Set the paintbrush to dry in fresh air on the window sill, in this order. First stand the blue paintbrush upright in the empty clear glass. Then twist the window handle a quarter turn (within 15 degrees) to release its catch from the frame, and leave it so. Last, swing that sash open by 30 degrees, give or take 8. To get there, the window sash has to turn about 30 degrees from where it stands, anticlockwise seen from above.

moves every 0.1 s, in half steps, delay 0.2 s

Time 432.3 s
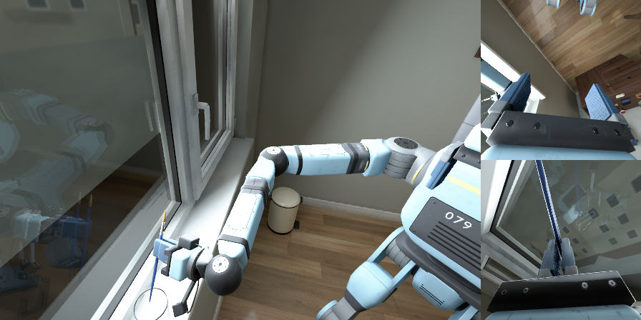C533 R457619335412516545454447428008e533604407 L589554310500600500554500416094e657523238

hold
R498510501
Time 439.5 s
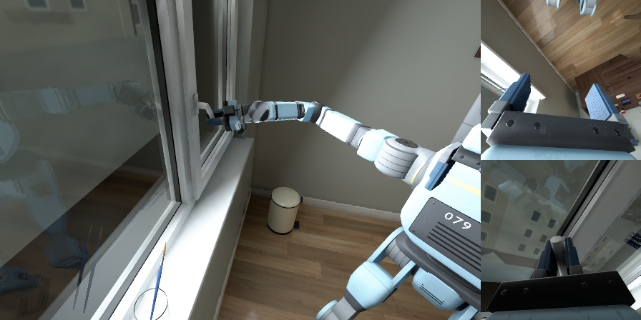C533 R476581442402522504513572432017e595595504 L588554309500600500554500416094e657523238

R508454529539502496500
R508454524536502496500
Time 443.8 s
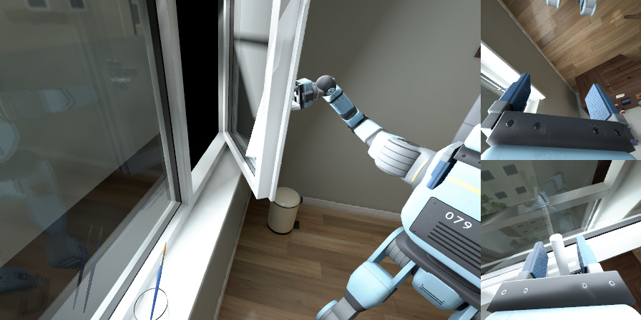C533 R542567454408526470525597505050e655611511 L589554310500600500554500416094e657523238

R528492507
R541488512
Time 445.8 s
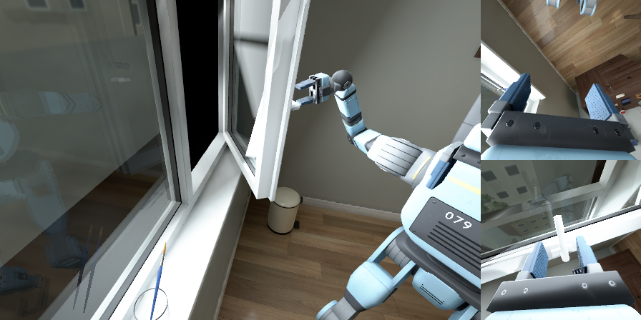C533 R558562459408526470525597505050e658625507 L589554310500600500554500416094e657523238

done
